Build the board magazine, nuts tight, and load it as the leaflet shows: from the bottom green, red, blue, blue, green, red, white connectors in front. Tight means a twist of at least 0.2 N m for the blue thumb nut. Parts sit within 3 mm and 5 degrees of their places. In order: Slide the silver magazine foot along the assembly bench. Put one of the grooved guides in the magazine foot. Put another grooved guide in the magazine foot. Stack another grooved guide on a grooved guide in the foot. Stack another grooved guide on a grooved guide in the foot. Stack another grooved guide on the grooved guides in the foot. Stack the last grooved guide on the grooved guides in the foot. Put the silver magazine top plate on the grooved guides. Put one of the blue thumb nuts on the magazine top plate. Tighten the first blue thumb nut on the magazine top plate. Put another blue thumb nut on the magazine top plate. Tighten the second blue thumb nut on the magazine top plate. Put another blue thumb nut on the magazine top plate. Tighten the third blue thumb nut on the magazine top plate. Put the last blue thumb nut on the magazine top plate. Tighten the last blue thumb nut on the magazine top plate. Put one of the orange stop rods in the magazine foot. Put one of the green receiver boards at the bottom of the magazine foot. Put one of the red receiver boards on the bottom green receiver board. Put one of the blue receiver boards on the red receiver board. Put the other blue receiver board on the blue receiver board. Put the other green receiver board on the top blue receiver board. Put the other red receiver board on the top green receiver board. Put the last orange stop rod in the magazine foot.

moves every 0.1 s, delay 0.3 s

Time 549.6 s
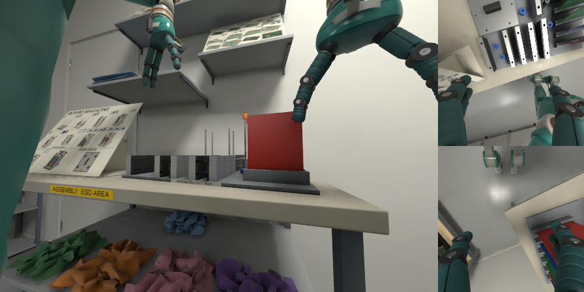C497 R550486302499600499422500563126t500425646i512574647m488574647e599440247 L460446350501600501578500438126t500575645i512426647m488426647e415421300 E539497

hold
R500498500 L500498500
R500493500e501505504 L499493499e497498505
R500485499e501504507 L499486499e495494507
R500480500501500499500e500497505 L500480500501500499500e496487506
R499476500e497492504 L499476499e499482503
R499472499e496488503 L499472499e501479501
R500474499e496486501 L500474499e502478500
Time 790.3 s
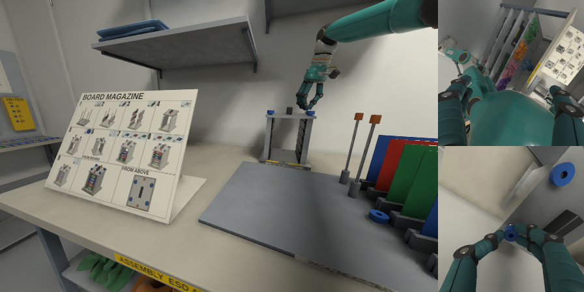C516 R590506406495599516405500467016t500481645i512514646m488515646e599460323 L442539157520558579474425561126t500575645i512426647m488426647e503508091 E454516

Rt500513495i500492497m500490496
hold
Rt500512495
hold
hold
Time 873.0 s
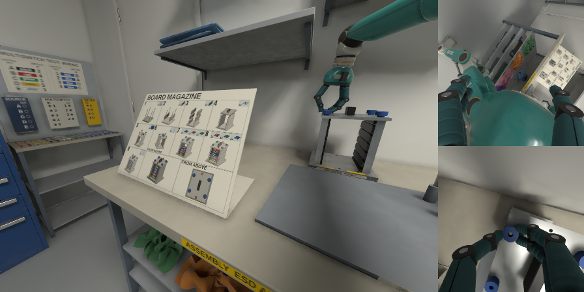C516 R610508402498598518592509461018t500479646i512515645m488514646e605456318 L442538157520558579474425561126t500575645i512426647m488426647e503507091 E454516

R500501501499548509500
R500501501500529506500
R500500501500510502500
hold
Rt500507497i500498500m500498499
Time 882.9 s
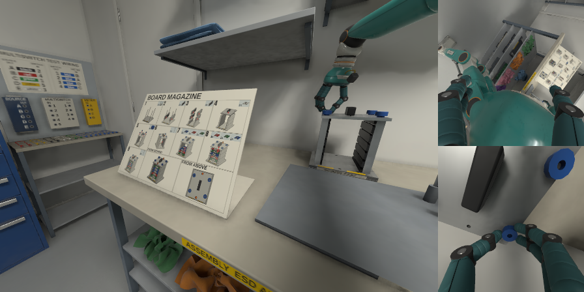C516 R609509402498598520400497507016t500480645i512512646m488513646e605452316 L442538157520558579474425561126t500575645i512426647m488426647e503507091 E454516

R500500500500518500500
R500500500500519500500
R500500501500519500500
R500500501500518500500
R500500500500514500500
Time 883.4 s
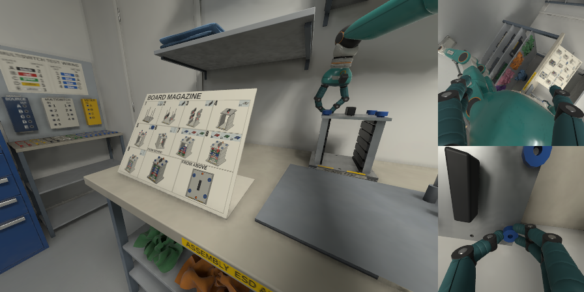C516 R609509402505598519407497536014t500480644i512511645m488513646e605453316 L442538157520558579474425561126t500575645i512426647m488426647e503507091 E454516

R501500500500510500500
R501500500500508500500
R501500500501507500500
R501500501500507500500
R501500500500508500500
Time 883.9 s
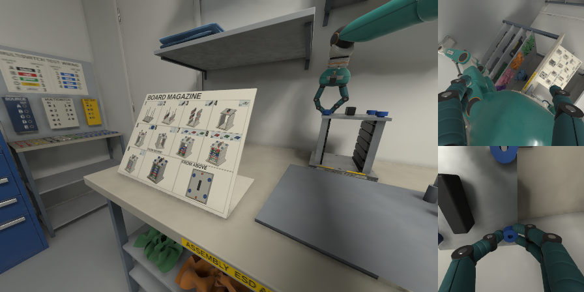C516 R609509403509598517418497558014t500480644i512511645m488513646e605456318 L442538157520558579474425561126t500575645i512426647m488426647e503507091 E454516

R501500501500508500500
R501501500500498500500i500481492
R500501500500495500500
hold
hold
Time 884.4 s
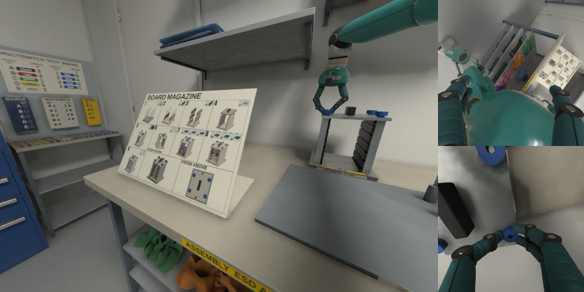C516 R609509403511598516424497565015t500480645i512511645m488513646e605457318 L442538157520558579474425561126t500575645i512426647m488426647e503507091 E454516

hold
R501500500t500516494i500489496m500487495
Rt500501500i500499500m500499500
R500499501t500499500i500501500m500501500
Rt500498500i500503500m500502500
Rt500497499i500504499m500503499
R501499500t500494500i500510500m500509500
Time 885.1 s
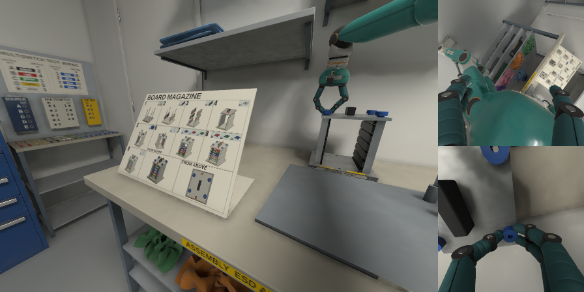C516 R609509403510598517421497562017t500479645i512512646m488514647e605457318 L442538157520558579474425561126t500575645i512426647m488426647e503507091 E454516

Rt500493500i500513500m500511500
Rt500497501i500513501m500508501
R500498500t500504501i500503501m500501500
R500487500t500504501i500498501m500497500
R499475500t500505500
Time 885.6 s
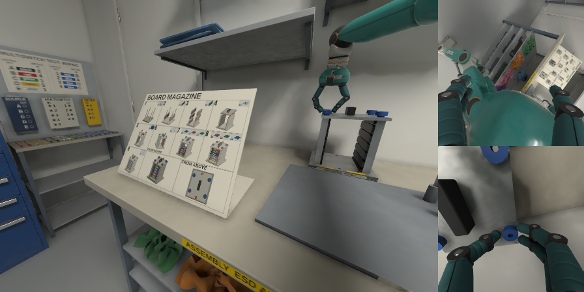C516 R609508403510598517422497562033t500472645i512522646m488523647e605457318 L442538157520558579474425561126t500575645i512426647m488426647e503507091 E454516

R497472498498502502500t500506498i500495499m500494499
R496474496496503504500t500502500i500498500m500499500
R493479494495504505500
R483492485492507508500m500502500
R474505476489510512500t500499500
